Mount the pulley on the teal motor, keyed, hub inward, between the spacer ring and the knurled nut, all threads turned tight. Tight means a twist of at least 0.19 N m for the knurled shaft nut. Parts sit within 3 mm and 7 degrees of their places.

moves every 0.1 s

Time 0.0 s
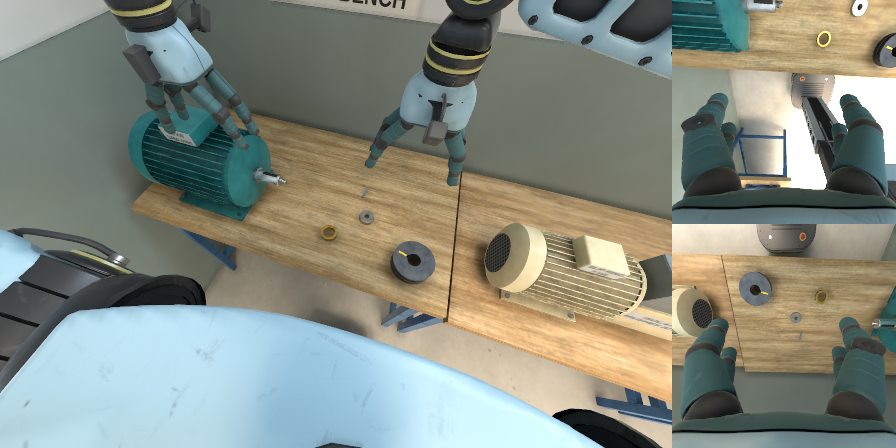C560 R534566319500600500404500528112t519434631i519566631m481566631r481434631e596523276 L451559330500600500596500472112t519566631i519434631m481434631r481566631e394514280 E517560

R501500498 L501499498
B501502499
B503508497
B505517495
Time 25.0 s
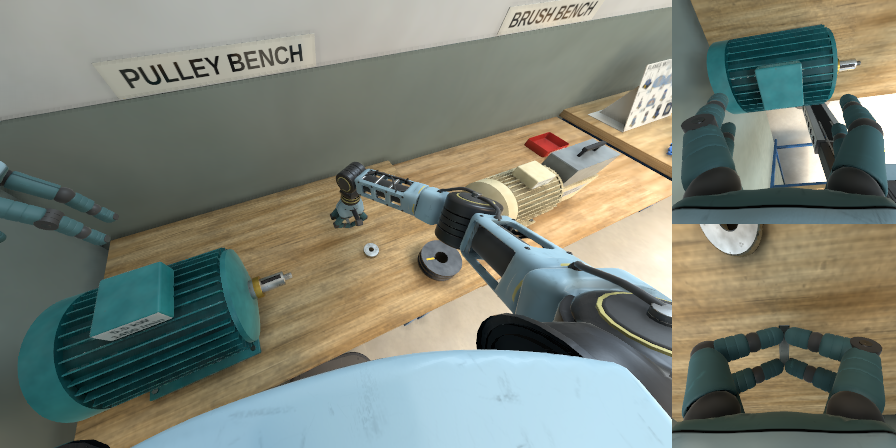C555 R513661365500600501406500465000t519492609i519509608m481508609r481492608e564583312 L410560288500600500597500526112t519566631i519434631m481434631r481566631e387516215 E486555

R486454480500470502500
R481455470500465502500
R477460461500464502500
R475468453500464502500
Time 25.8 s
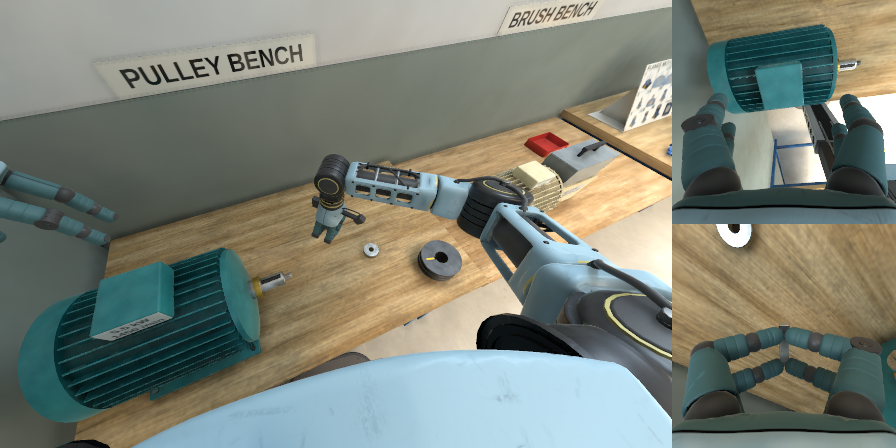C555 R497636339496600501461499408000t519492609i519509608m481508609r481492608e572577314 L410560288500600500597500526112t519566631i519434631m481434631r481566631e387516215 E486555

R470477448500465502500
R466481450500466502500t500504497r500504498
R461485453500468502500
R455490457500471502500
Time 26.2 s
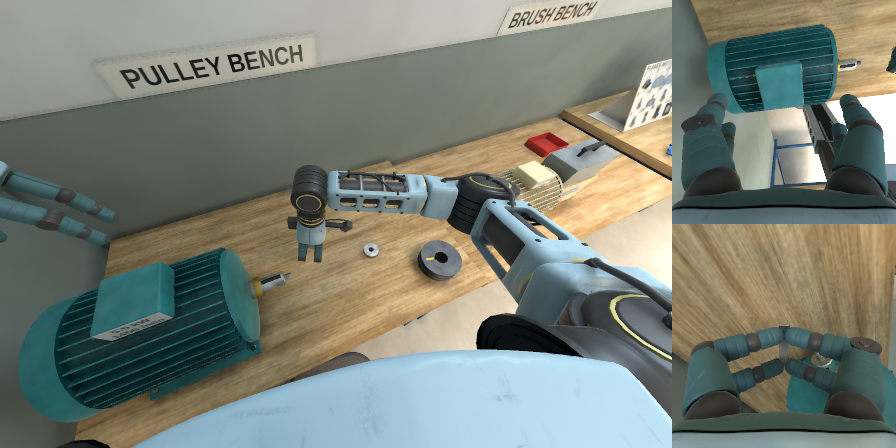C555 R485630321493600500501500400000t519492609i519509608m481508609r481492609e565576316 L410561288500600500597500526112t519566631i519434631m481434631r481566631e386516216 E486555

R451495460500473501500
R450502464500475501500
R452508468500478502500
R462515475500485502500
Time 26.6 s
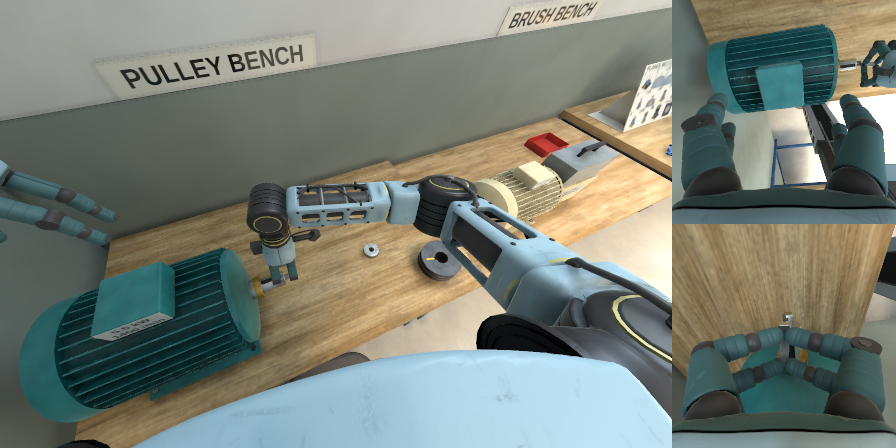C555 R468630308493600497532500405000t519492609i519509608m481508609r481492609e549577315 L410561288500600500597500526112t519566631i519434631m481434631r481566631e387516216 E486555

R473519483500491502500
R487515491
R496508496
hold
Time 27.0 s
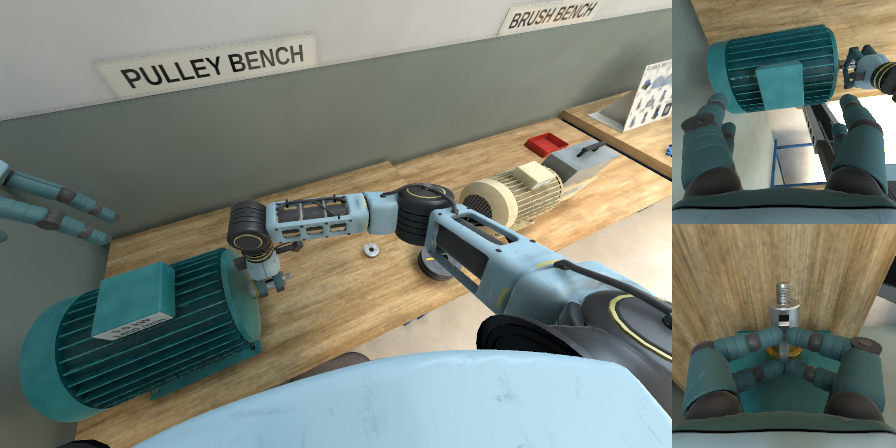C555 R461635304492600496540500408000t519492609i519509608m481508609r481492609e542579312 L410561288500600500597500526112t519566631i519434631m481434631r481566631e387515216 E486555

hold
hold
R500502499
R500504499
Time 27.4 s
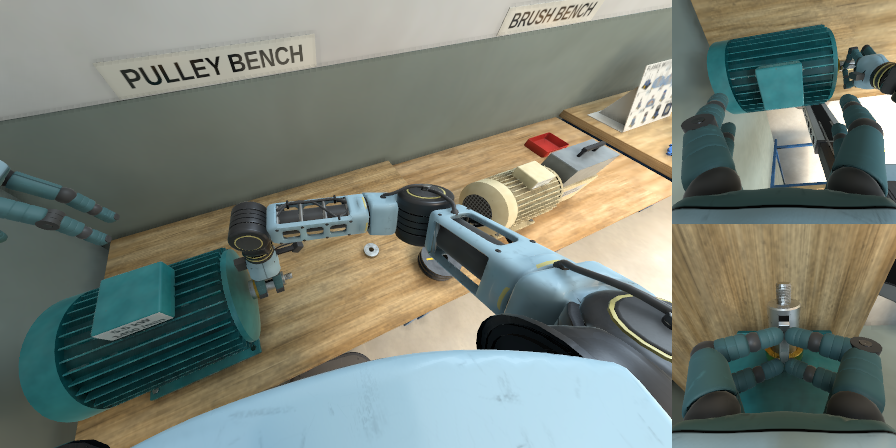C555 R461636304492600497540500408000t519492609i519509608m481508609r481492609e542579312 L410561288500600500597500526112t519566631i519434631m481434631r481566631e387515216 E486555

R501506499
R502506499
R502506499
R501505499
